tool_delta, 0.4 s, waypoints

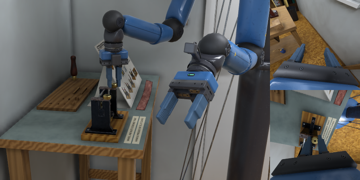R -73 353 1112, 0 100 0, 96 0 29, 22. L 93 282 638, -48 57 -67, -72 18 67, 66. Base. Camera 514, 0 32 95, 100 -1 0

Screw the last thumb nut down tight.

R499499500500500602478 L500500500499499500500 B500500500
